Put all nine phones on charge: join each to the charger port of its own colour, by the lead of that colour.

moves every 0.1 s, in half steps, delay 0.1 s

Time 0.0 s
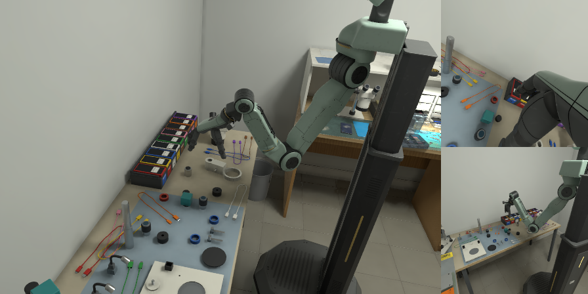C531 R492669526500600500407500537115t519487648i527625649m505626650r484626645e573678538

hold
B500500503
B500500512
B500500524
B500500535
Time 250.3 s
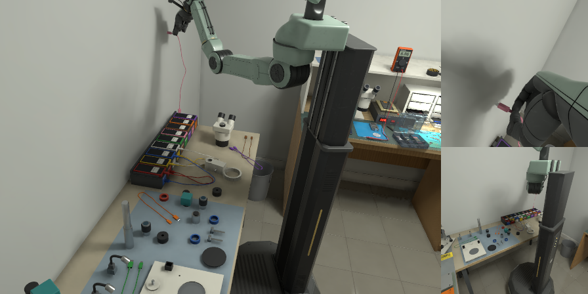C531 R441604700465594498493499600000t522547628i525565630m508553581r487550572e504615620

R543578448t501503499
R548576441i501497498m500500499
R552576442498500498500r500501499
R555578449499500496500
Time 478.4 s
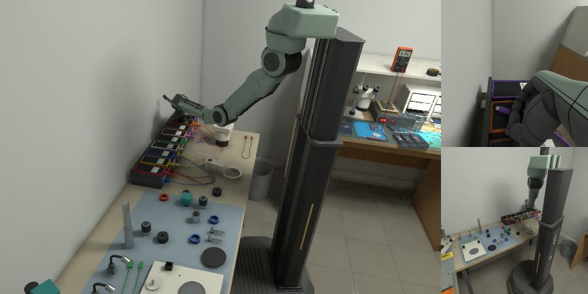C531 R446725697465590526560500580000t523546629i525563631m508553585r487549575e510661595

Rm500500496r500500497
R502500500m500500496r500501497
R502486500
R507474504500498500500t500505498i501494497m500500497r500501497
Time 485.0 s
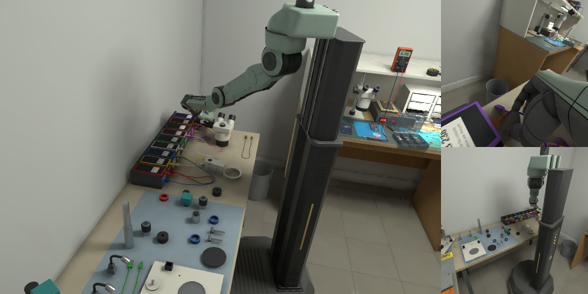C531 R485736706491595531596500529000t522546629i525564632m508552589r486549579e508647613

Rt501504498i501494497m500500498r500500498
Rt501506496i501492495m500500496r500500496
hold
Rm500500496r500500497
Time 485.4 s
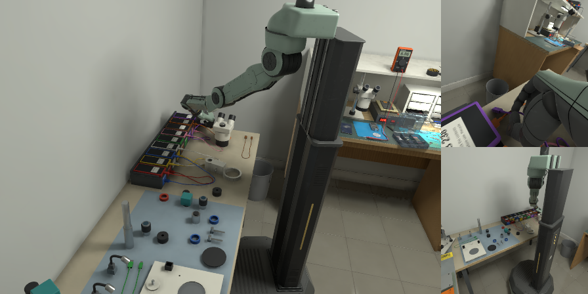C531 R485736706491595531596500529000t522546629i525563632m508553587r486549577e508647613

Rm500500496r500500497
Rm500500496r500500497
Rm500500496r500501497
Rm500500496r500501497
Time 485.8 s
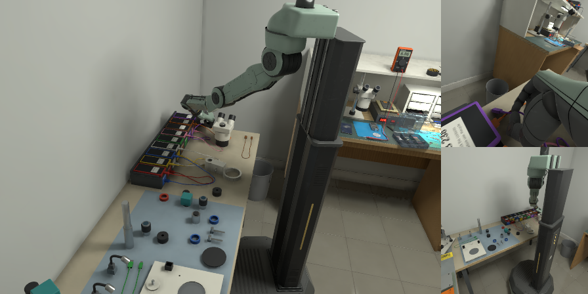C531 R485736706491595531596500529000t522546629i525563631m508553582r486549573e508647613

R500498500m500500496r500501497
R501484504500498500500m500500497r500501497
R505466507m500501497r500501497
R506454509500496500500r500501498
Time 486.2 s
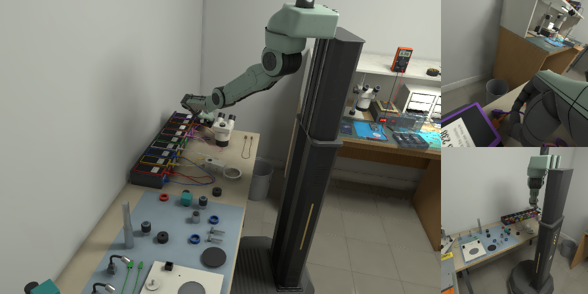C531 R485734706491595531595500530000t522546629i525563631m508553577r486550569e510650611

R510448512500494500500r500501499
R524450521500492500500
R541458531500488500500
R556468536500486500500
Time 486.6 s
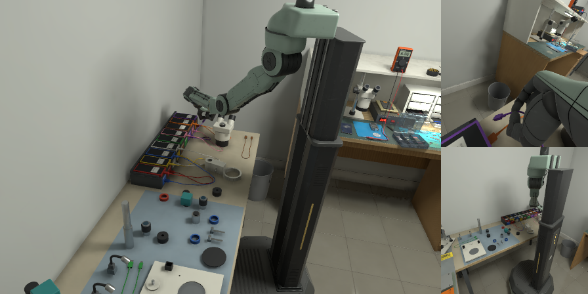C531 R489723710489595530594500535000t522546629i525563631m508554576r486551568e516656608

R563474541498484500500
R565478542498484500500
R563478541500484500500
R563478539500484498500
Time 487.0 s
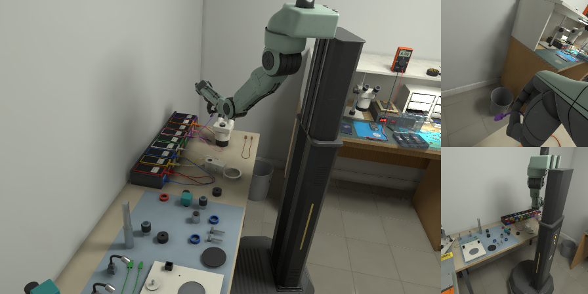C531 R503717719486595527589500546000t522546629i525563631m508554576r486551568e525659610

R560478537498484498500
R547484530498488500500
R531488520500492500500
R514494509
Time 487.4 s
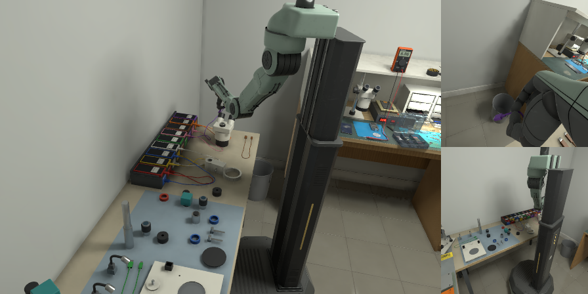C531 R514713726484596524583501555000t522546629i525563631m508554576r486551568e531659612

hold
hold
hold
hold
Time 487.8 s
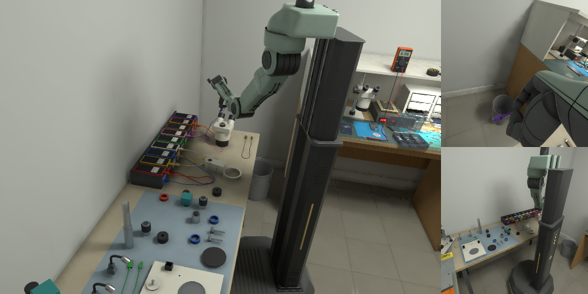C531 R515713727484596524583500556000t522546628i525562631m508554576r486551568e531659612

R484500489
R462500474502498500500
R444500462502496500500
R432500454
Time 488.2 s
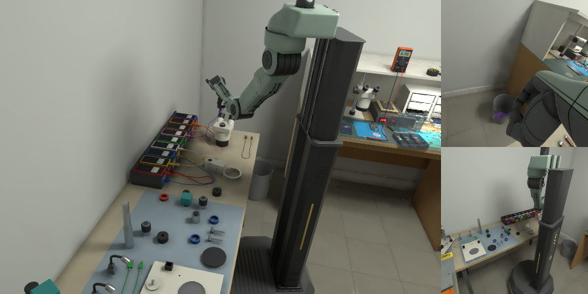C531 R510713723483595525582500557000t522546628i525562631m508554576r486551568e529661608

R426500450500496500500
R426500450
R428502451500496502500
R428500455502494502500
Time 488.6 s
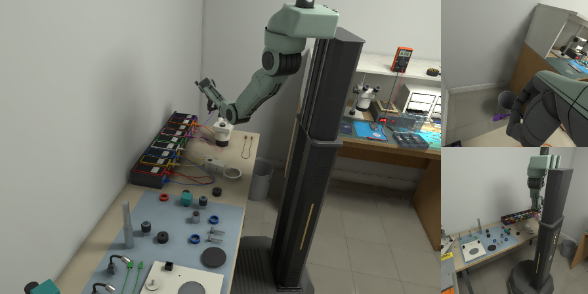C531 R494713712483595525581499559000t522546628i525562631m508554576r486551568e524664602

R431504459500494500500
R434508462500494500500
R435510467500492502500
R437510467498492502500
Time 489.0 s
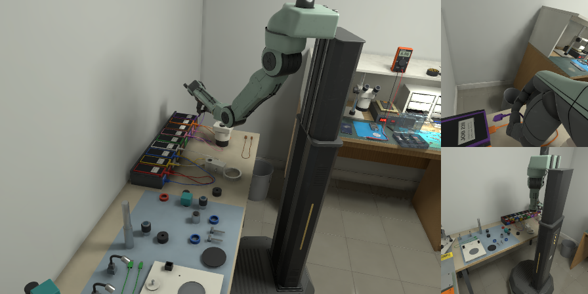C531 R478714704481595525578499562000t522546628i525562631m508554576r486551568e518664598

R437508469498492500500
R437508469500492500500
R439510469500492500500
R447514471500492500500
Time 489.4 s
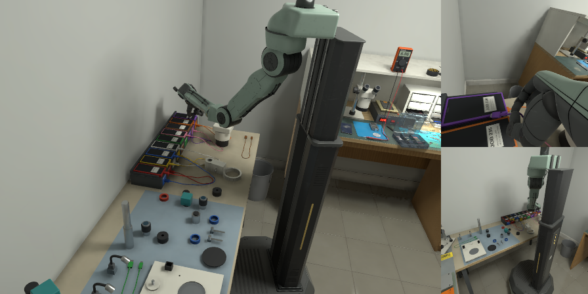C531 R464716696480595523574499567000t522546628i525562631m508554576r486551568e513662595

R467524479
R488534489500498502500
R499534496
R503530495
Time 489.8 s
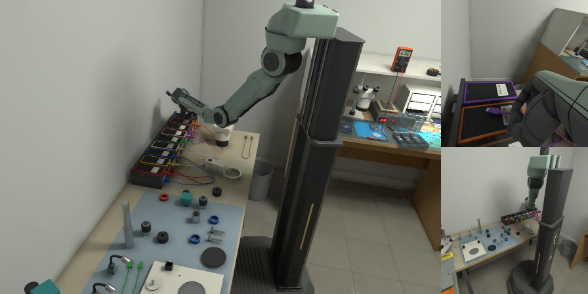C531 R458722693479595522572500569000t522546628i525562631m508554576r486551568e511662594

R503516496
hold
Rt501505498i501495497
hold
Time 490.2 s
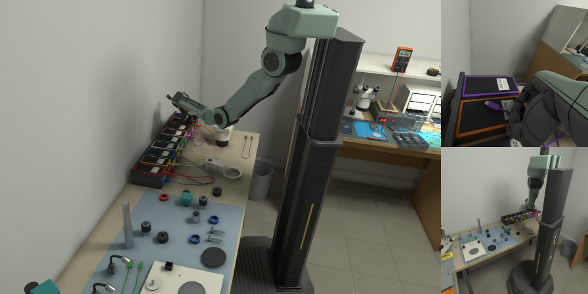C531 R458725692479595522572500569000t522546628i525562631m508554576r486551568e511663594

Ri501494497
hold
R500500500t500502499i500498498m500500502r500499502
Rt500497500i499506499m500499505r500499506
Rt500493500i499511499m500497510r501496509
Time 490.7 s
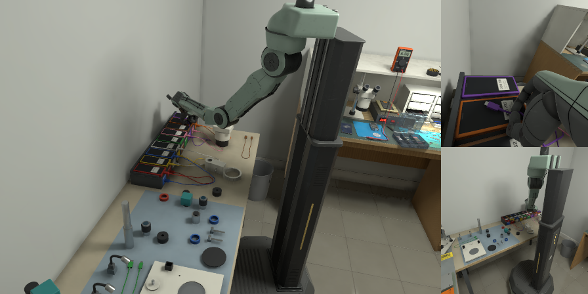C531 R458725692479595522572500569000t522546628i525563631m508554577r486551569e511663594

Rt501492501i499511500m500499510r500497508
Rt500494500r500499506
Ri500502500m499501504
Rt500499500r500501502
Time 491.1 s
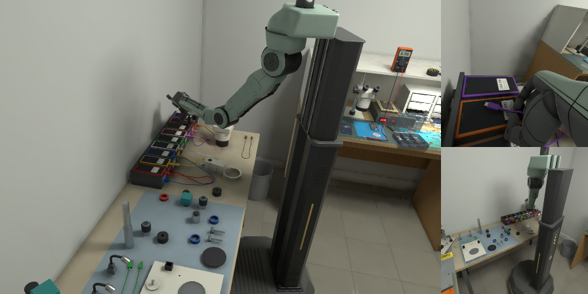C531 R458725692479595522572500569006t522539628i524575631m508552588r487548578e511662594

hold
Rt500501500m500500501
R500498500
R495484503
R491472506
R484474509502498500500
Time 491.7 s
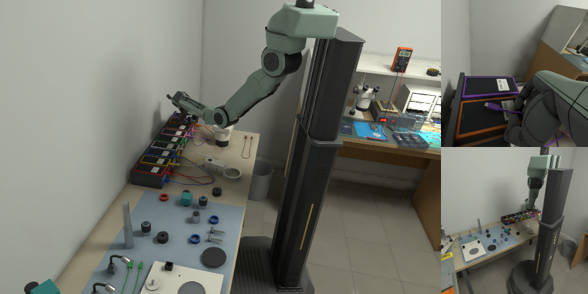C531 R458723693478595523572500569005t522539628i524575630m508552590r487549580e510662595

R481484513502496502500
R486492509502498502500
hold
hold
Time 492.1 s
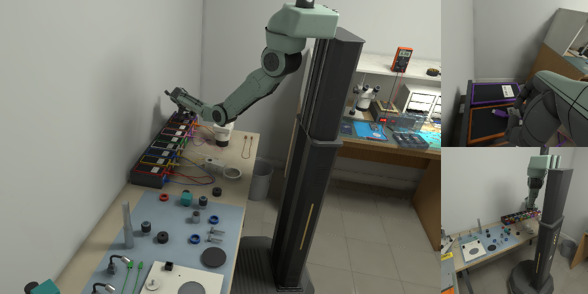C531 R455720695477595523571500570005t522539628i524575630m508552590r487549580e509660596

hold
R499502504500494500500
R496506507500488500500
R498514508500486500500
